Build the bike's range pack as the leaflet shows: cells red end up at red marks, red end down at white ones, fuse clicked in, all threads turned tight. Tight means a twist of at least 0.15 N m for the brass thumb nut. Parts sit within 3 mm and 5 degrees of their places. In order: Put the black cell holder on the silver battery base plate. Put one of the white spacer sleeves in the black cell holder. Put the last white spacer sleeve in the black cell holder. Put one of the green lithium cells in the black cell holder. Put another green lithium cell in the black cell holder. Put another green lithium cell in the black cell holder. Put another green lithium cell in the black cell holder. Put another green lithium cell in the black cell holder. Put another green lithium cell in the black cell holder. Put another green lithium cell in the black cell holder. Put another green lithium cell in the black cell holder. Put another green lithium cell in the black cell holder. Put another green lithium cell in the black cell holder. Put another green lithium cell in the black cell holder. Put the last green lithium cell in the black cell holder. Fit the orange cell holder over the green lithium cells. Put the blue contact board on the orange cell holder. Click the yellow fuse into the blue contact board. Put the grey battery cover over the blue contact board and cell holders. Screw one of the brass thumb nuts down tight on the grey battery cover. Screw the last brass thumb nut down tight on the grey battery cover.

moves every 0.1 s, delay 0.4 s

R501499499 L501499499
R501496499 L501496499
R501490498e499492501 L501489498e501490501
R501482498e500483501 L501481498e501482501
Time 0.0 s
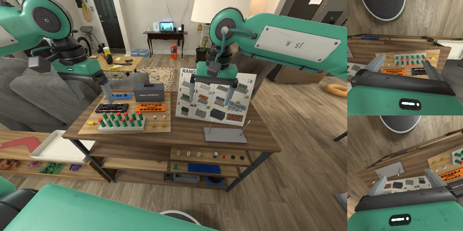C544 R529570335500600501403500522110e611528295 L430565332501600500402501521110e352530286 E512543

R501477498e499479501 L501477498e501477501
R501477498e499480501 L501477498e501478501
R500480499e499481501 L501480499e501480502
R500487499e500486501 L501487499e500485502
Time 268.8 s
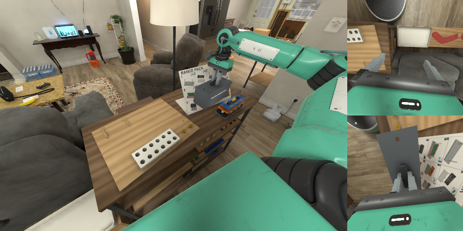C545 R558589397500600500439500580016e620546330 L378565265500600500411501454110e347529179 E472545

R550496515
R547500514501501499500
R542506513501502499500e502499497
R528512508e501500499
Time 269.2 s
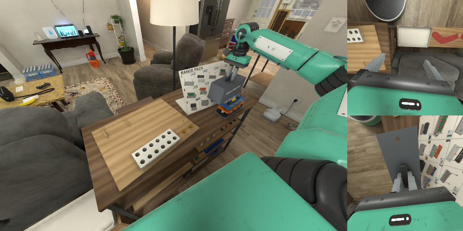C545 R581587404500600501440500580016e625550325 L378565265500600500411500454110e347529179 E472545

R512513503
R503509500
hold
hold
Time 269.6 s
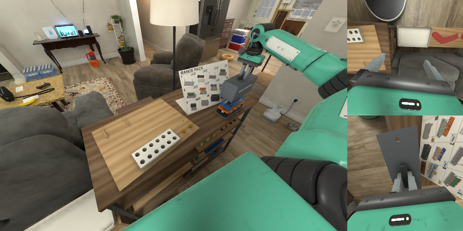C545 R600590410500600501442500582016e627551322 L378565265500600500411500454110e347529179 E472545

hold
hold
hold
R498497498
hold
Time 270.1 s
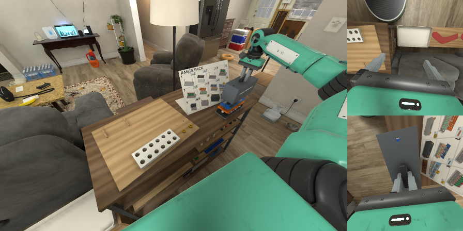C545 R602593411501600501442500581016e628553322 L378565265500600500411500454110e347529179 E472545

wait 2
R499507499
R499517499
R500520498
R500519498
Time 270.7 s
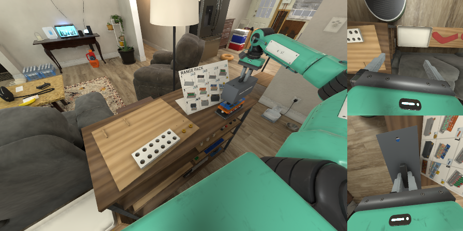C545 R602593410501600501442500581016e628552322 L378565265500600500411500454110e347529179 E472545

R500517499
R500516499
R499515498
R499513498
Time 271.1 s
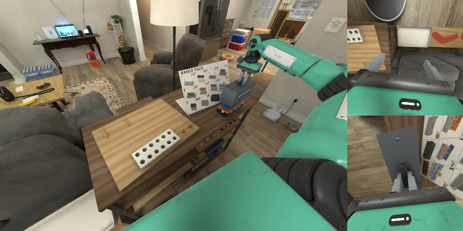C545 R602600410501600501442500581016e628554321 L378565265500600500411500454110e347529179 E472545

R500506498
hold
hold
R499497499
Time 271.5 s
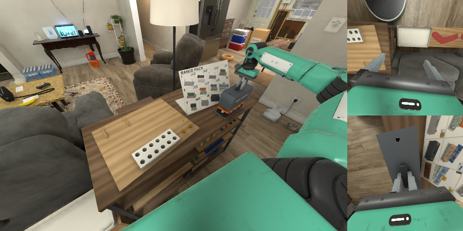C545 R602608411501600501442500581016e629556321 L378565265500600500411500454110e347529179 E472545

R499498499
R499500499
R499502498
R500503498
R500503498
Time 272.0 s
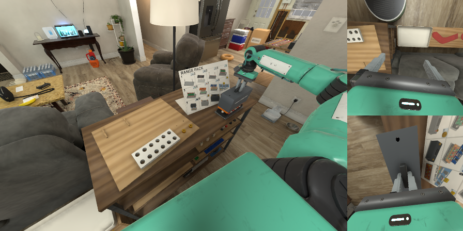C545 R602611411501600501442500581016e629556321 L378565265500600500411500454110e347529179 E472545

R500503499
R499503499
R499503498
R500503498
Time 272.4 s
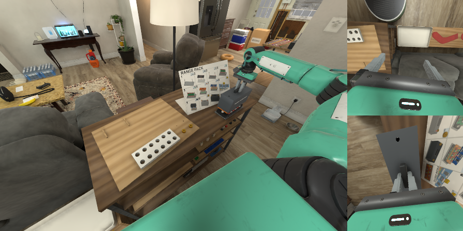C545 R602612410501600501442500581016e629556321 L378565265500600500411500454110e347529179 E472545

R500503498
R500503499
R499504499
R499503499
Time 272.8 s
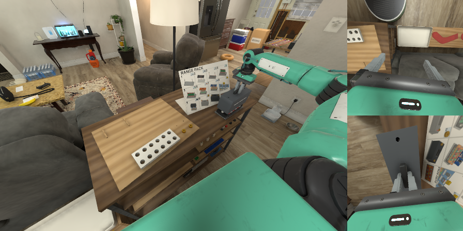C545 R601615411501600501442500581016e629557321 L378565265500600500411500454110e347529179 E472545

R499503498
R500503498
R500503498
R500503499
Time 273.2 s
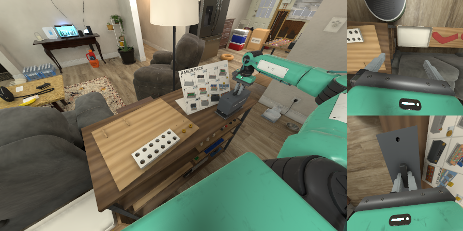C545 R602617411501600501442500581016e628557321 L378565265500600500411500454110e347529179 E472545

R499503499
R499503499
R500503498
R500503498
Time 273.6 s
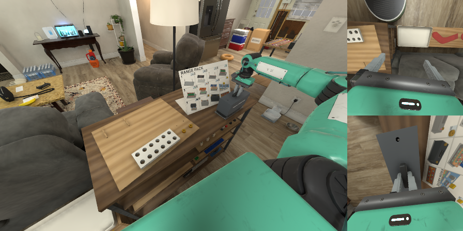C545 R602619411501600501442500581016e629558321 L378565265500600500411500454110e347529179 E472545

R500503498
R499503499
R499503499
R500501499
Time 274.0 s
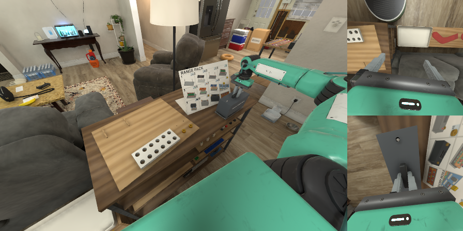C545 R602622411501600501442500581016e628558322 L378565265500600500411500454110e347529179 E472545

R500500498500500500500
hold
hold
R500498499
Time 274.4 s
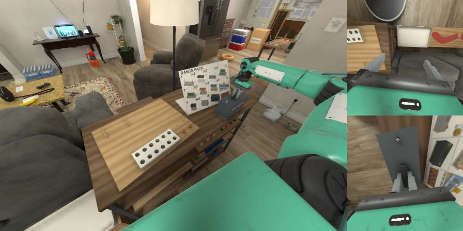C545 R602625411501600501442500581016e628558322 L378565265500600500411500454110e347529179 E472545

hold
hold
hold
R500499499500500500513
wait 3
R500498498
